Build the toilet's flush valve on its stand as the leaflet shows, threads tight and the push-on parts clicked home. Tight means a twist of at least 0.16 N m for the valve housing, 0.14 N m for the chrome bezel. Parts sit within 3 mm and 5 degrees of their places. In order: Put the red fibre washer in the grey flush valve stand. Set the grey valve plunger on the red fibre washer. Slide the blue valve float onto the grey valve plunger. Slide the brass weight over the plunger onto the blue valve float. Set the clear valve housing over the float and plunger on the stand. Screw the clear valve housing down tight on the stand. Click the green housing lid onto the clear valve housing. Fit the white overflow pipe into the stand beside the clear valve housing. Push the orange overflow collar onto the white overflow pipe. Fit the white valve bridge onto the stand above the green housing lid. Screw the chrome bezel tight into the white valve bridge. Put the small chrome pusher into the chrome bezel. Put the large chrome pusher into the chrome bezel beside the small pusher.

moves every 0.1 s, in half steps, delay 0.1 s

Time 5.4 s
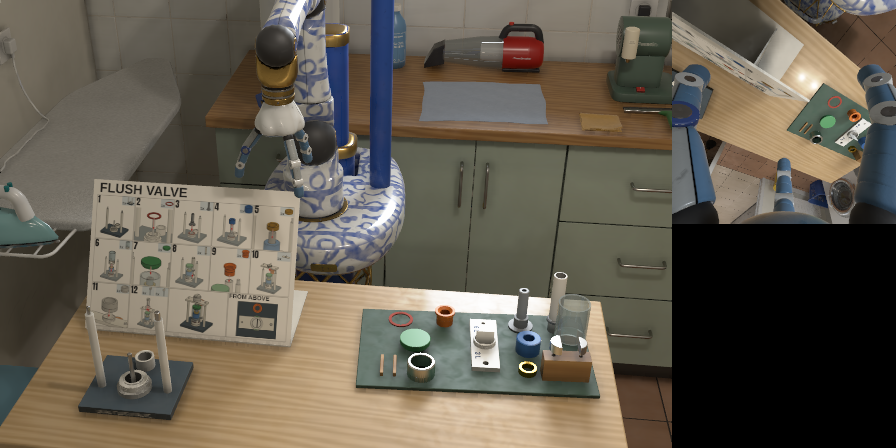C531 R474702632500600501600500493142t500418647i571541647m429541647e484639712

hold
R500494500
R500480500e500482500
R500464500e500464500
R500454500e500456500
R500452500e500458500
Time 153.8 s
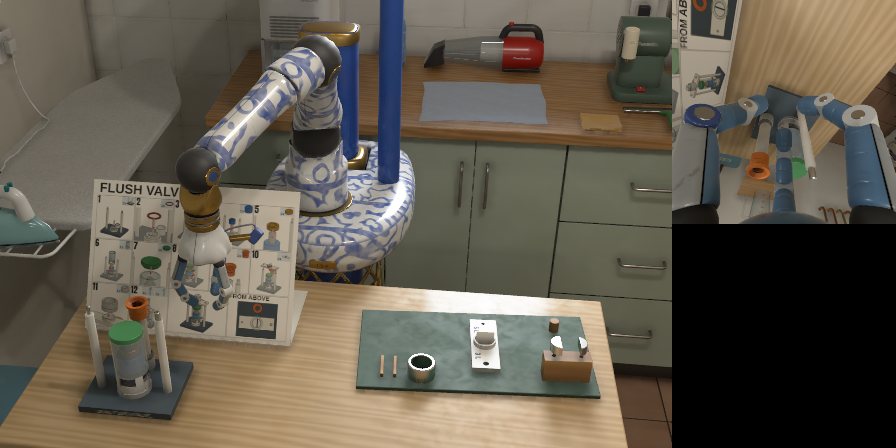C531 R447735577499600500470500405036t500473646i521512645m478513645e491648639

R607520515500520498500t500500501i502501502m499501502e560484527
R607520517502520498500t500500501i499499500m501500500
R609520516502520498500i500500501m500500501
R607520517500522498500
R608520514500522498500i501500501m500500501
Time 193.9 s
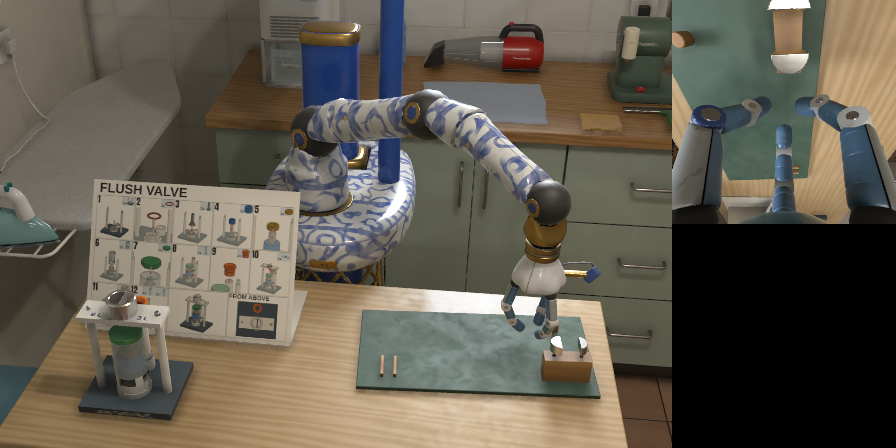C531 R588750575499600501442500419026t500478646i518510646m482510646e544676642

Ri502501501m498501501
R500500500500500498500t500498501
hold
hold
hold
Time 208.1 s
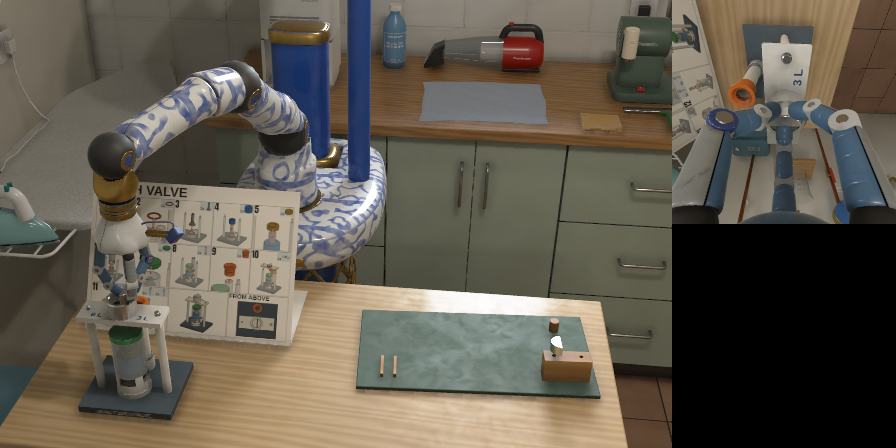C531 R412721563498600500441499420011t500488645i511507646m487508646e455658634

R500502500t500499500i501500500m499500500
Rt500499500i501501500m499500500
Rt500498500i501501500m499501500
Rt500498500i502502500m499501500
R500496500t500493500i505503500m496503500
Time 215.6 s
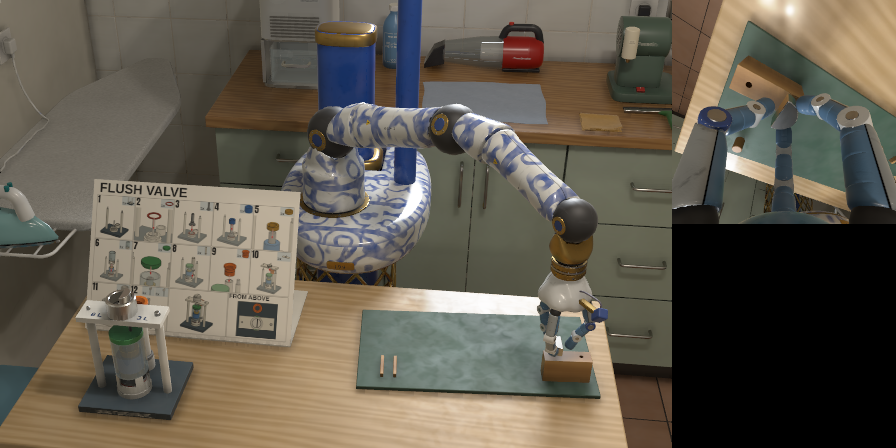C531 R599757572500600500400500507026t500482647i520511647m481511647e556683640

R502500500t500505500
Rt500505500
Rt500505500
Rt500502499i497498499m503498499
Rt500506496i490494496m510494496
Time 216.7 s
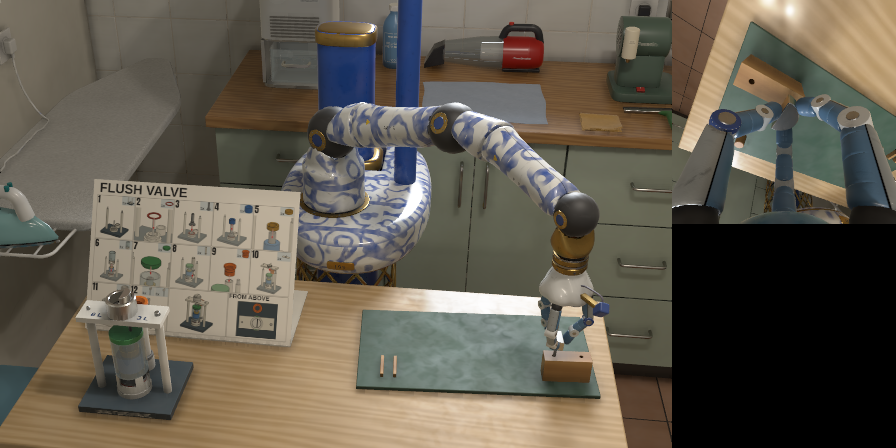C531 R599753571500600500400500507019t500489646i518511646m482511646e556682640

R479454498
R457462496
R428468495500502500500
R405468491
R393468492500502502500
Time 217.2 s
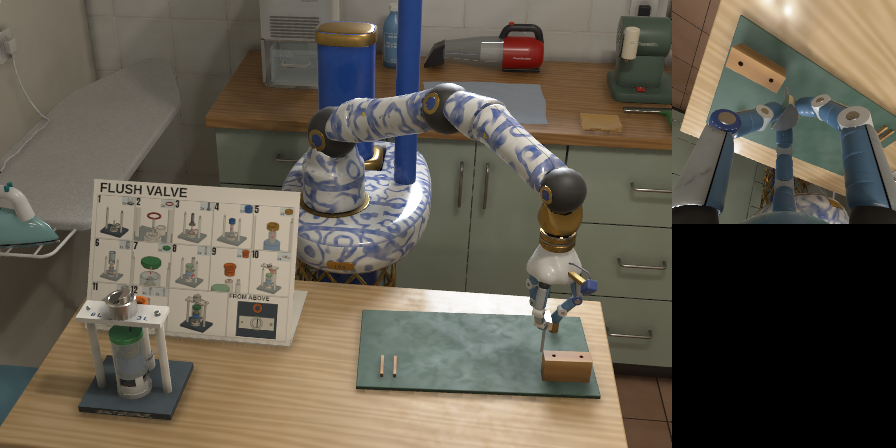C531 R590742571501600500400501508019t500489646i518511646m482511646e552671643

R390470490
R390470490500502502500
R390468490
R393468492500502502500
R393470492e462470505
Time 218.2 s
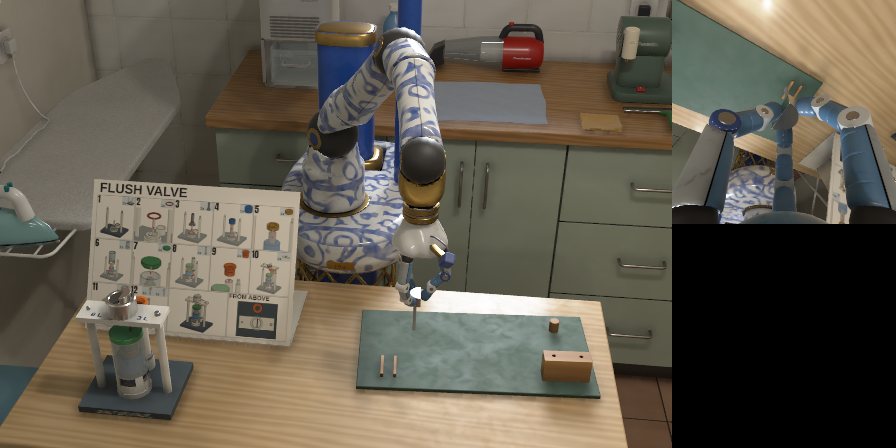C531 R531726567500600500400500510019t500489646i518511646m482511646e529647647

R393470492
R391470492500502500500
R391470492
R393470492502502502500m515490492
R395470491
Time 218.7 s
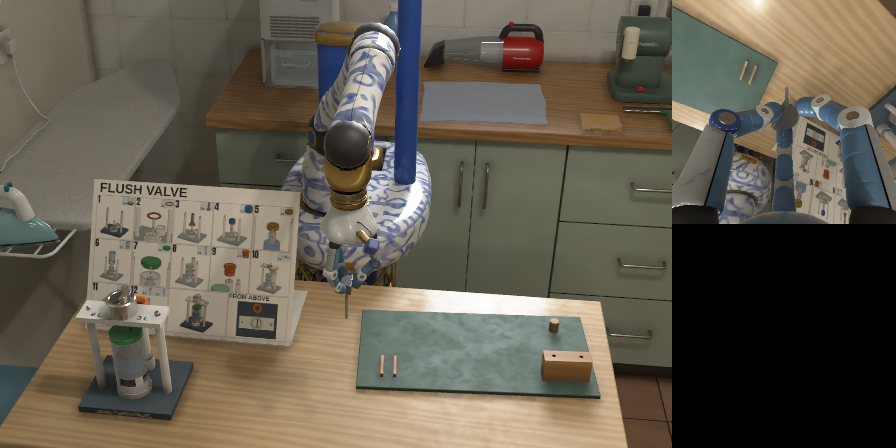C531 R502718565501600499401501511019t500489646i518511646m482511646e517644644

R395472491
R393470492498502500500
R393470492
R393472494500502502500
R393472494
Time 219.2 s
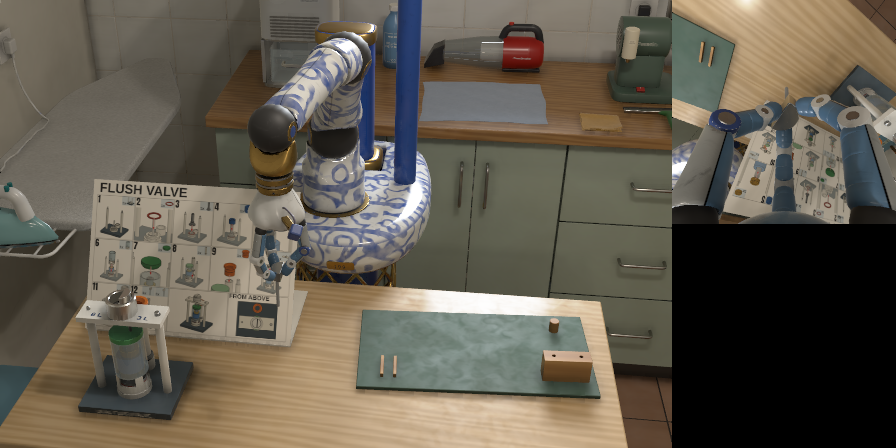C531 R473709562500600500401500513019t500489646i518511646m482511646e503647638

R395472493
R397472493
R407474493500502500500
R430482495
R453490497
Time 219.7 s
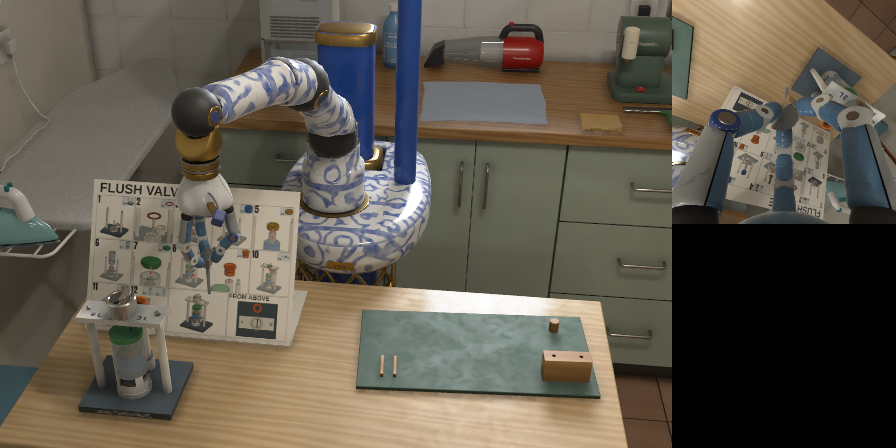C531 R445701560500600500401500514019t500489646i518511646m482511646e483658630

R477494498
hold
hold
hold
hold
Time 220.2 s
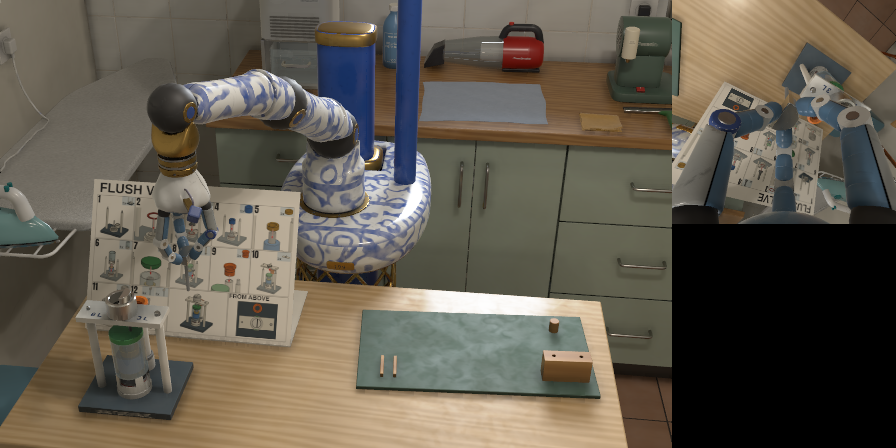C531 R439700560500600500401500515019t500489646i518511646m482511646e475663628

B500493500
B500481500
B500469500
B500460500
B500455500
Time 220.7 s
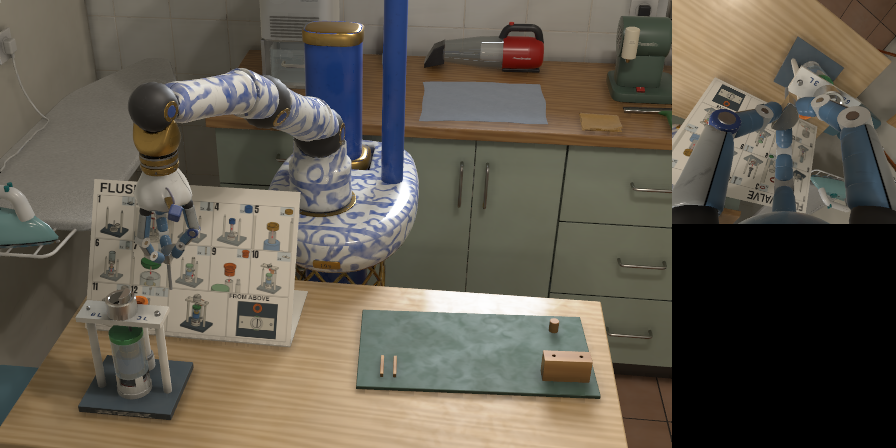C531 R429700561500600500401500515019t500489646i518511646m482511646e468663629

B500454500
B500458500
B500466500
B500478500
hold
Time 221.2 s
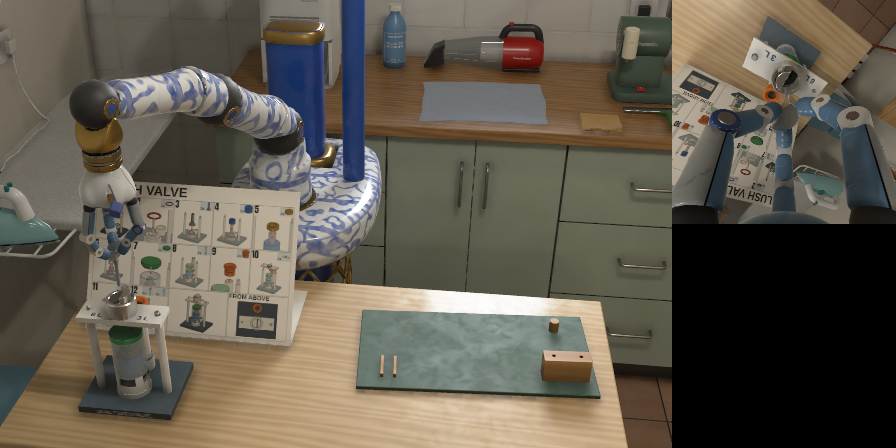C531 R408700564500600500401500515019t500489646i518511646m482511646e446663632

hold
R504500499
R500508498500502500500t500510495i486490493m516490491
R499518496500504498500
R501526496
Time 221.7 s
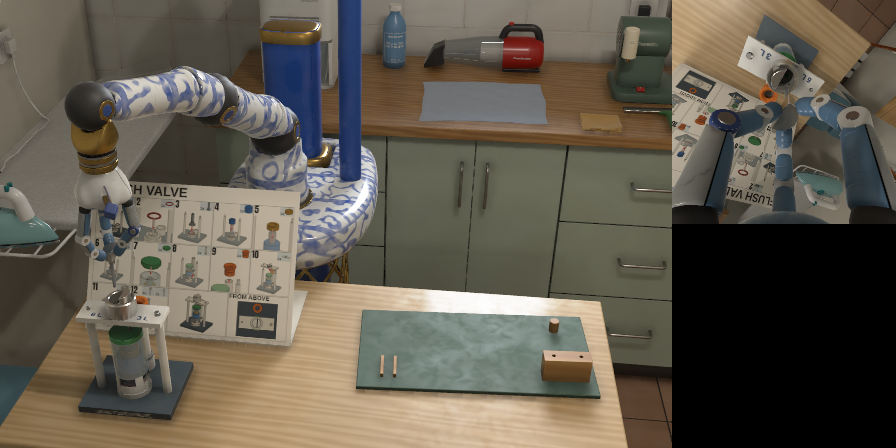C531 R407701564500600500401500516019t500489646i518511646m482511646e444663632

R500532498498500500500
R498532500
R500526502
R500514500
hold
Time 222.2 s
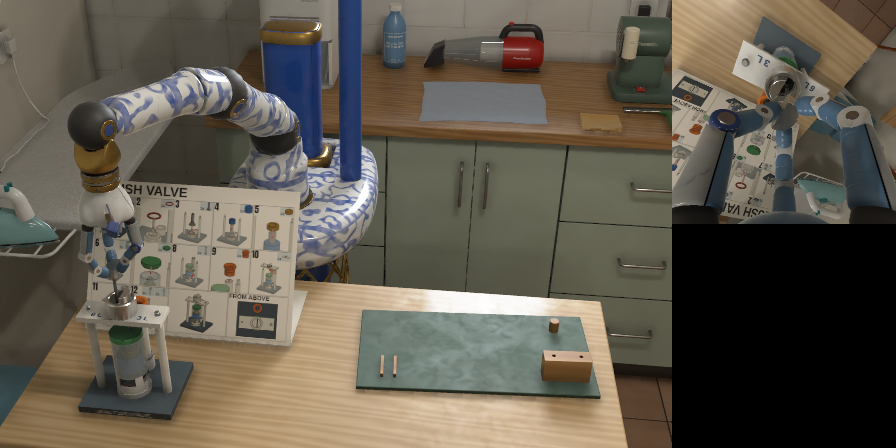C531 R407709564501600499401501516019t500489646i519510646m482510646e448661633

hold
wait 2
R498508500500502498500
R496516501500504498500
R496518501
R500514500
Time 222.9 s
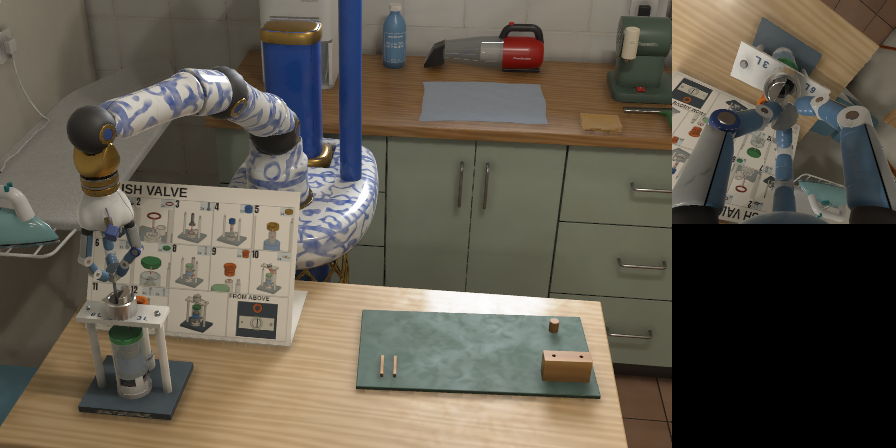C531 R407711564501600499402502518019t500489646i519510646m482510646e448660633

R500512500498500500500
R500512500
hold
Ri485492493m515489492
hold
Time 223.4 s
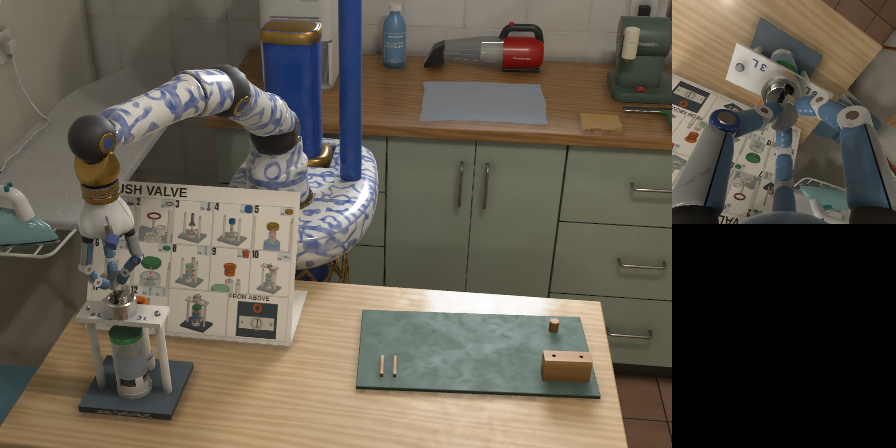C531 R407714564501600498402502518019t500489646i519510646m482510646e449660633

hold
R498512500
R498524500
R498526500
R500518502
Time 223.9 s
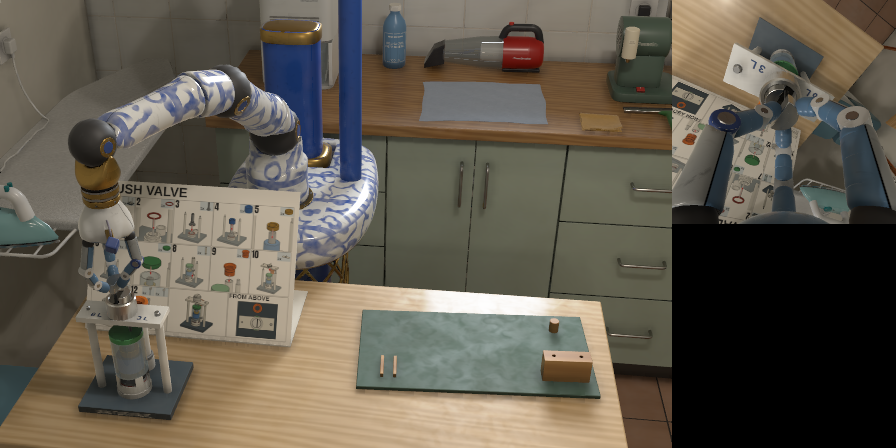C531 R407717564501600498402502518019t500489646i518511646m482510646e450660633

R500510502
hold
hold
Rt500508496i489493495m512493494
R500500500t500503499i496497499m504497499
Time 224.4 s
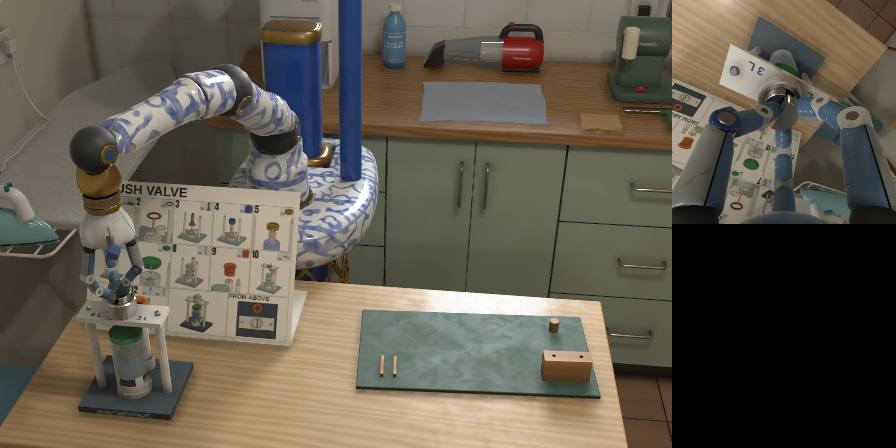C531 R407719564501600498402502518019t500489646i518511646m482510646e451659633

Rt500499500i501500500m499500500
Rt500499500i501501500m499500500
Rt500498499i501501499m499501499
R500498500t500498500i502501500m498501500
R500486500t500492500i505502500m495503500
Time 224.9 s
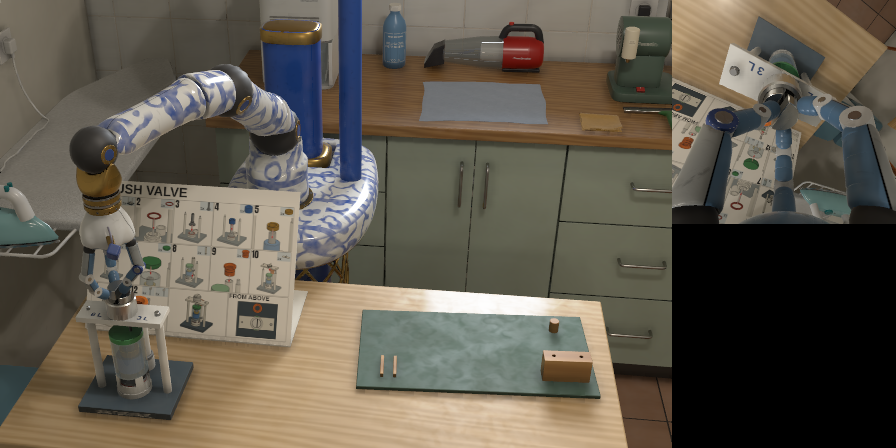C531 R407719564501600498402502518024t500486646i520512646m480511646e451659633

R500470502t500484500i509505500m491505500
R508456509t500487500i507504500m494504500
R519450517502500500500i503502500m498502500
R534456530502500502500i499499500m501499500
R542468539i498498500
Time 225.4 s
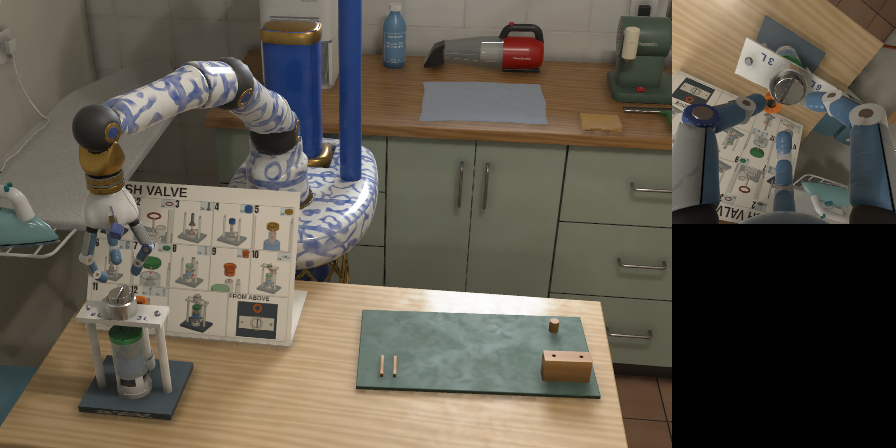C531 R409710566501600499402501518045t500471646i528516646m473516646e451657635

R537478536502500502500m501499500
R525486524
R512494510
hold
R500500502
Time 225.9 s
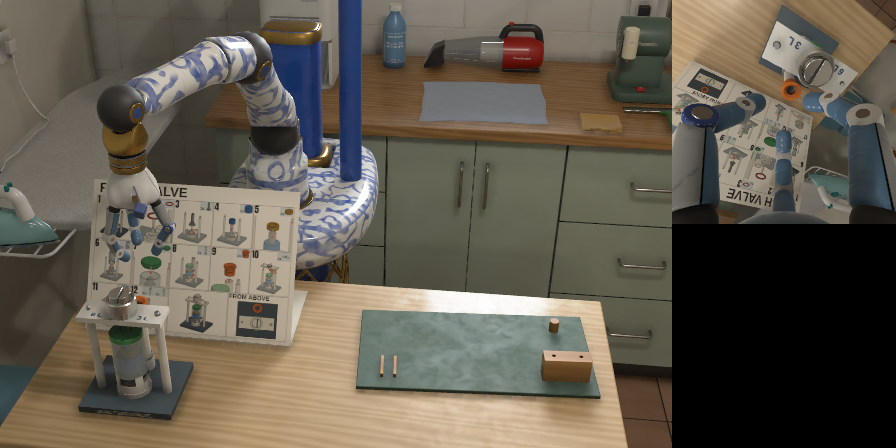C531 R417706573500600500402500518043t500471646i526514646m474514646e459647642

hold
hold
hold
hold
hold
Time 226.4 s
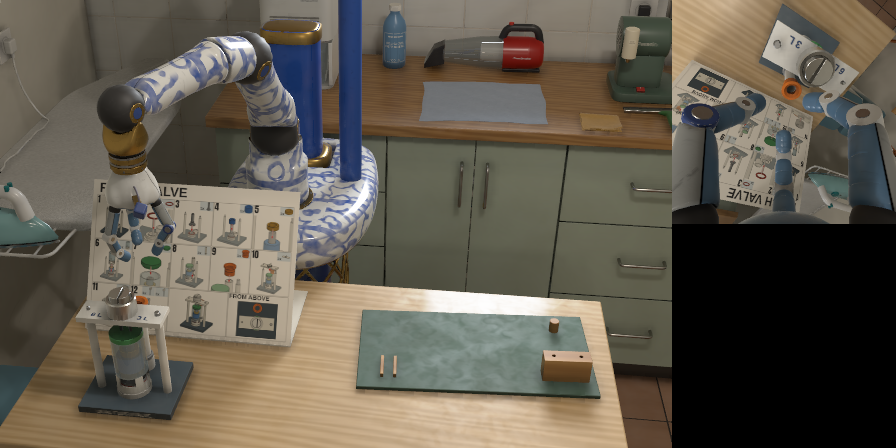C531 R417706573500600500402500518043t500471646i526514646m474514646e459647642

hold
hold
hold
hold
hold
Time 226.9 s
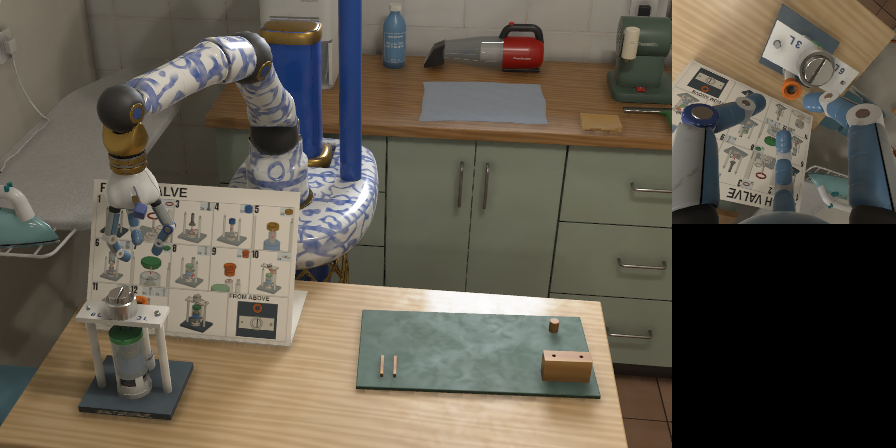C531 R417706573500600500402500518043t500471646i526514646m474514646e459647642

done
